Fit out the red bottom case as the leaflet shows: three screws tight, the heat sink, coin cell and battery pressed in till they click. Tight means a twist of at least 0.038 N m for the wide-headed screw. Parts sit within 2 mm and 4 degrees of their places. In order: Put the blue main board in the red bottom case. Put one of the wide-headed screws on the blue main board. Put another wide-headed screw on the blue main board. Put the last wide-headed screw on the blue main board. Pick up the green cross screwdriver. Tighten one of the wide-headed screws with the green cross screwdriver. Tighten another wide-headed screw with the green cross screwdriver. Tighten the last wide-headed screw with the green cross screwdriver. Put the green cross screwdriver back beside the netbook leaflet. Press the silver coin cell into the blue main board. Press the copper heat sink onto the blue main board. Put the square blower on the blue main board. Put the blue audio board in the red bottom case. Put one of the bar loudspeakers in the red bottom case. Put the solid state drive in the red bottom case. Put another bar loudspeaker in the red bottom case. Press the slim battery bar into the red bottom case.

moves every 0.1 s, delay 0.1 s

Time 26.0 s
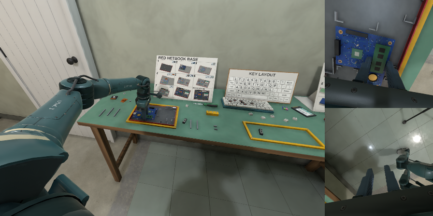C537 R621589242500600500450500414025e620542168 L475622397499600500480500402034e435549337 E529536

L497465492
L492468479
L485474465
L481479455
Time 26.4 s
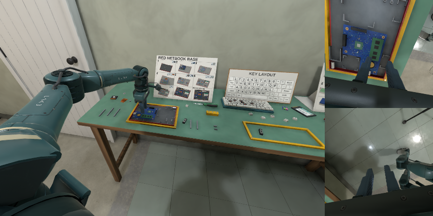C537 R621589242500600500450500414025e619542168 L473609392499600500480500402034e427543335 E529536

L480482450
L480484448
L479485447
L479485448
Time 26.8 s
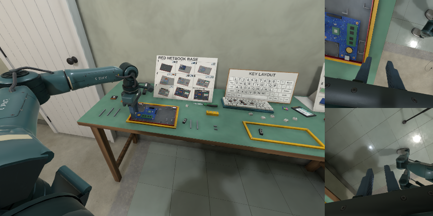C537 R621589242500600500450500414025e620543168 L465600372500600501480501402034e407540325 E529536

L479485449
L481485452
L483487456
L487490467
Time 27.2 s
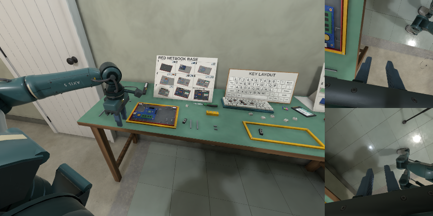C537 R621589242500600500450500414025e620542168 L456594350500600501480501402034e392541311 E529536

L491494478
L496498489
hold
L500500500
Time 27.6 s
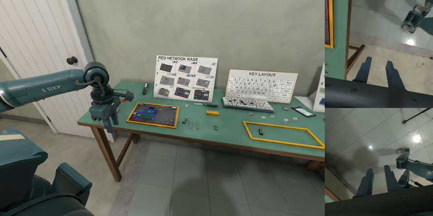C537 R621589242500600500450500414025e620542168 L452591339500600500480500402034e387542304 E529536

hold
hold
B503503502
B509507506
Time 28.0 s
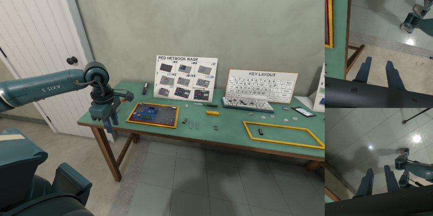C537 R621589242500600500450500414025e620542168 L452591339500600500480500402034e387542304 E529536

B515512510
B521517513
B527522517
B532526520
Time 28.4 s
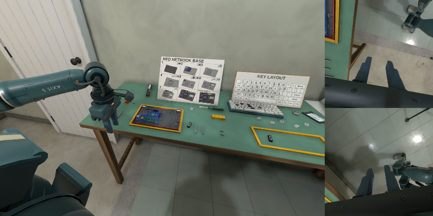C537 R621589243500600500450500414025e619543165 L452591340499600500480500402034e387542303 E529536

B535530523
B539533525
B542535528
B544537529
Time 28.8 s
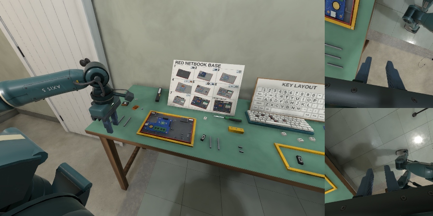C537 R621589242500600500450500414025e620543164 L452591339500600500480500402034e388542302 E529536

B545538529
B545539529
B544538530
B543537529
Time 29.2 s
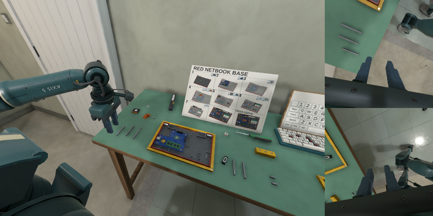C537 R621589242500600500450500414025e619542163 L452591339500600500480500402034e388542302 E529536

B541535527
B538532525
B534529522
B530525519
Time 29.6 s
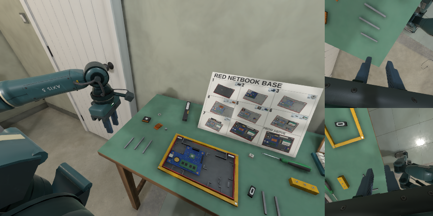C537 R621589242500600500450500414025e620542164 L452591339500600500480500402034e388542302 E529536

B525521516
B520516513
B514511509
B508506505
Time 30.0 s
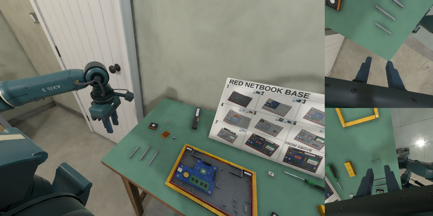C537 R621589242500600500450500414025e620542166 L452591339500600500480500402034e387542303 E529536

hold
hold
hold
hold
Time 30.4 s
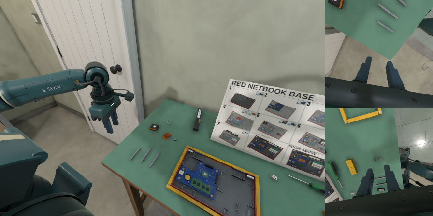C537 R621589242500600500450500414025e620543168 L452591339500600500480500402034e387542304 E529536

hold
E493502
E471510
E439521
E409532
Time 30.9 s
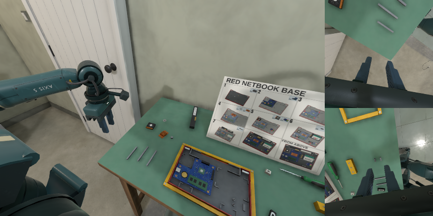C538 R620589250500600500455500411025e623542176 L445590336500600500486500401034e382542297 E526537

E393537
E398536
E423527
hold
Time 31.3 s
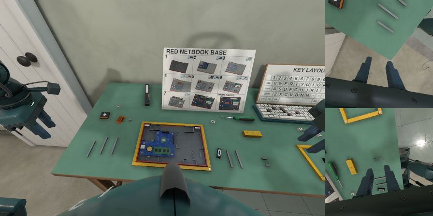C546 R600585300500600500496500400025e634539233 L405587306500600500529500404034e364539244 E501546

hold
hold
hold
hold
hold
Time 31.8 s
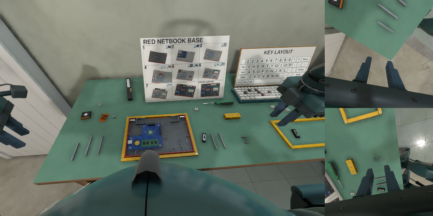C548 R592585310500600500507500400025e633538248 L397586296500600500539500408034e364538230 E495548

hold
R499505507
R497510516
R495518527
R493524536
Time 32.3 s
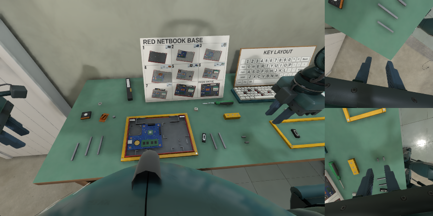C548 R591588315500600500507500400025e632538251 L397586296500600500539500408034e364538230 E495548

R493528543500501500500
R492530545
R493529541
R494527533
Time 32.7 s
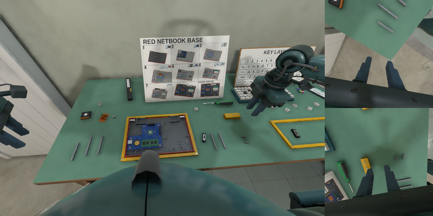C549 R588600333500600499506499400025e628539267 L397586296500600500539500408034e364538230 E495548

R497522520
R499518509
R500510503
hold
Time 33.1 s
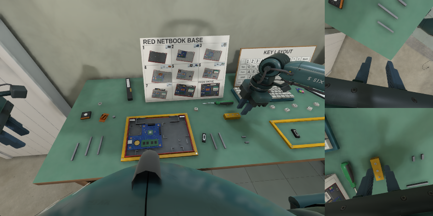C548 R587609340500600499506499400025e624542276 L397586296500600500539500408034e364538230 E495548

hold
hold
hold
R503508504500500500495
R506515507e497502505
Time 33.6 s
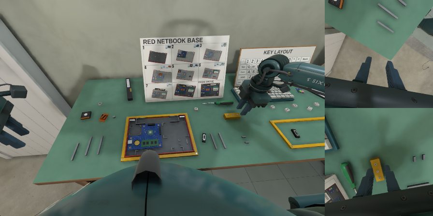C548 R587609341500600500506500400025e624542276 L397586296500600500539500408034e364538230 E495548

R505518505e497502505
R503515503e498503503
R501509501e499501502
hold
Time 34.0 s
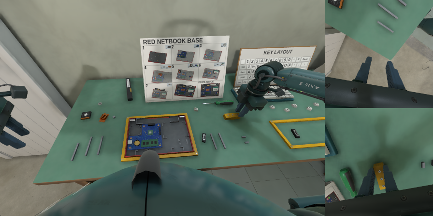C548 R589617343500600500506500400020e623543278 L397587296500600499539500408034e364538230 E495548

hold
R500500500
hold
R500501500501499500500
R500502500
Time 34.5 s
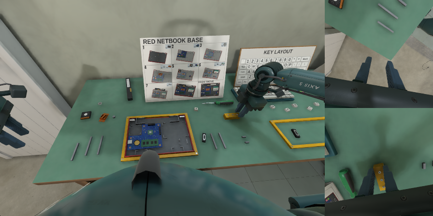C548 R589617343500600500506500400020e623543278 L397586296500600500539500408034e364538230 E495548

R500503499
hold
R500501500
R500501500500500500497
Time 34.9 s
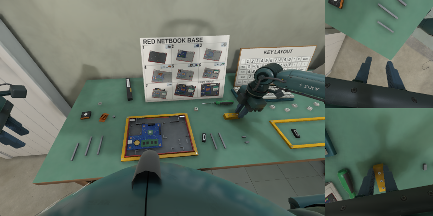C548 R589617342500600501507501400020e623543278 L397586296500600500539500408034e364538230 E495548

hold
R500500500500500500497
R500500500500500500497
R500500500500500500497
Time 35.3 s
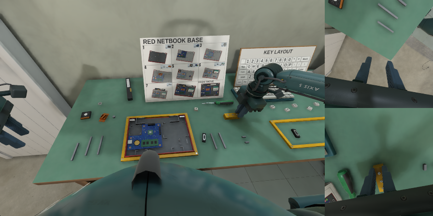C548 R589618342500600501507501400015e623543278 L397586296500600500539500408034e364538230 E495548

R500500500500500500497
R500500500500500500497
hold
R500500500500500500497
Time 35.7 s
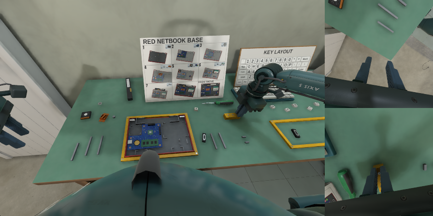C548 R589618342500600501507501400009e623543278 L397586296500600500539500408034e364538230 E495548

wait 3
R500501500
hold
R500502500
hold
R500501500
hold
hold
R500490500
R500479499
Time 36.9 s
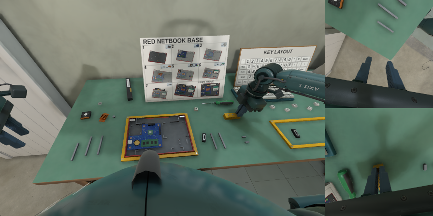C548 R589618343500600501507501400005e623543278 L397586296500600500539500408034e364538230 E495548

R495468497
R486465494
R469475488499503499500
R453489481499506500500
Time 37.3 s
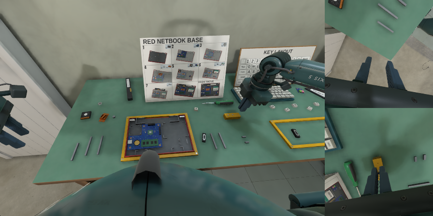C548 R587606341500600501507501400005e624540276 L397586296500600500539500408034e364538230 E495548

R444497477500507500500
R442500475500506500500e487497521
R441500476499506500500e482497526
R441500476499507501500
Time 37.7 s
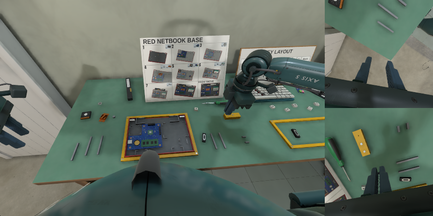C548 R564603332501600501498501400005e620540283 L397586296500600500539500408034e364538230 E495548

R441501475499507501500
R441501475500506500500
R441500476500506500500
R441500476500507501500
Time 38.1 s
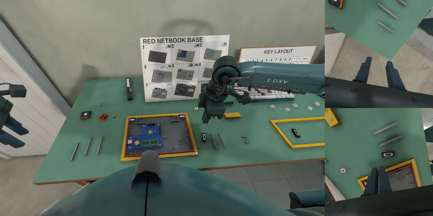C548 R538602322501600500488500401005e608540297 L397586296500600500539500408034e364538230 E495548

R441500476499507501500
R442501476499506500500e447501528
R447505479500506500500
R456510482500506501500
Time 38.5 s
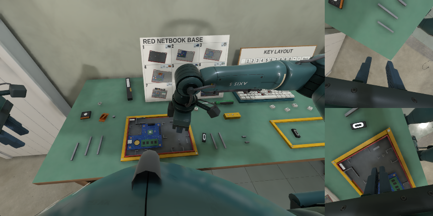C549 R513603312501600499479500402005e587542311 L397586296500600500539500408034e364538230 E495548

R470518488500504501500
R484525493
R493526497
R498521499
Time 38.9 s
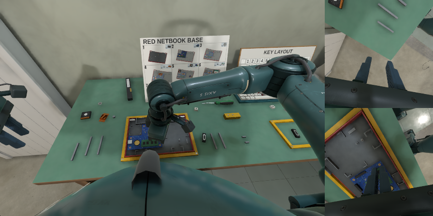C548 R499610307501600500473500404005e572547315 L397586296500600499539500408034e364538230 E495548

R500512501
hold
hold
hold
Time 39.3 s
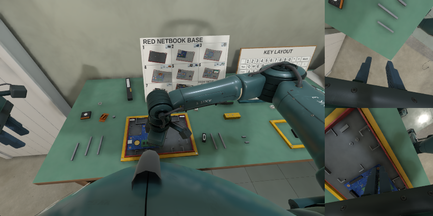C548 R498616306500600500473500404005e572550315 L397586296500600500539500408034e364538230 E495548

R502501500
R504503500500501500500
R503504500
R501505500
hold
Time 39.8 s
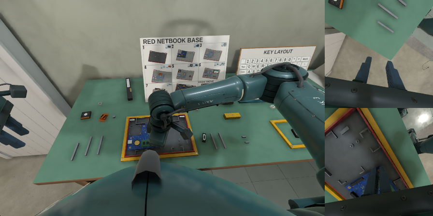C548 R499617306500600500472500404005e573550314 L397586296500600500539500408034e364538230 E495548

hold
hold
hold
R500501500501500501500
R500502501
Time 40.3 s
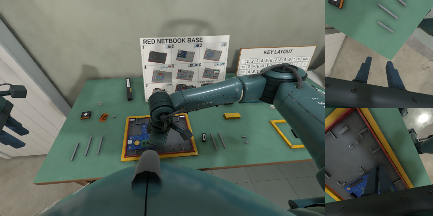C548 R499618306500600500472500404005e573551314 L397586296500600500539500408034e364538230 E495548

R500502500
R500502500
R500503500
hold
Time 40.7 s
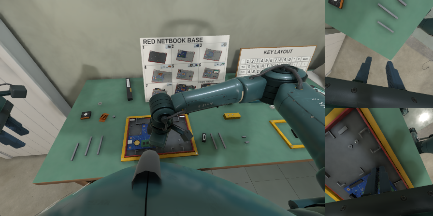C548 R499619306499600501472500404005e573551314 L397586296500600500539500408034e364538230 E495548

hold
R500500500
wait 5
R500500500500500500510
R499500500500500500507
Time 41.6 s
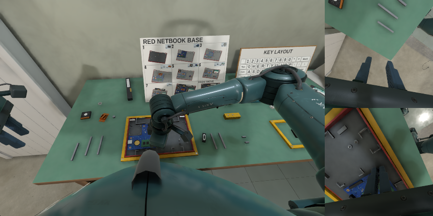C548 R499619307499600501472500404005e573552314 L397586296500600500539500408034e364538230 E495548

hold
hold
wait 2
R500489500
R501477500
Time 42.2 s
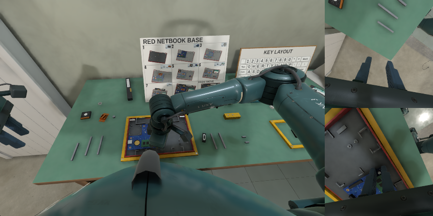C548 R499619307499600501472500404012e573552314 L397586296500600500539500408034e364538230 E495548

R503467501
R509463503500500500514
R526471511499497500500
R543484519499494499500
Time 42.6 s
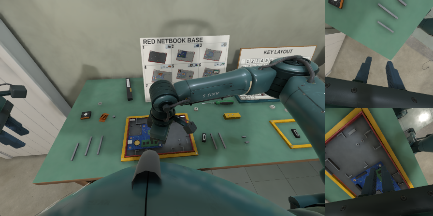C548 R501607307499600501472501404013e576545314 L397586296500600500539500408034e364538230 E495548

R555494524500493499500
R558498525500493500500
R559500525500493500500
R559500525500493499500
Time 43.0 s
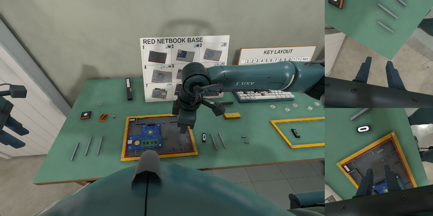C548 R522602316499600500482500402026e597542305 L397586296500600500539500408034e364538230 E495548

R558500525500493499500e538494468
R558500526500493500500e533493468
R559500526500493500500
R559500525500493499500
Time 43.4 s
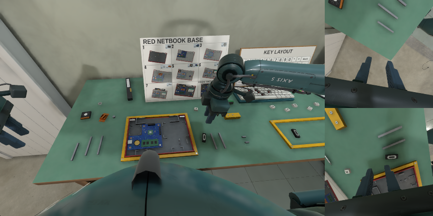C548 R548602327499600500492500400026e614540291 L397586296500600500539500408034e364538230 E495548

R558500525500493499500
R556501524500493499500
R549506521500494500500
R537512516501495500500
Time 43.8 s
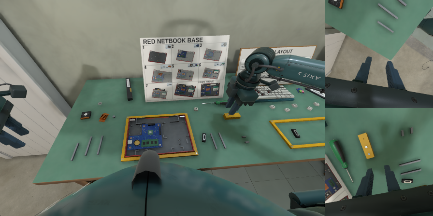C548 R573602337500600499502499400026e622540281 L397586296500600500539500408034e364538230 E495548

R521517509
R509519504
R502513501500500499500
hold
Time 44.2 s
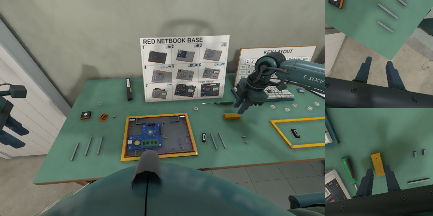C548 R584609342500600500507500400026e623542278 L397586296500600500539500408034e364538230 E495548

hold
hold
R499506501500500500494
R499513502
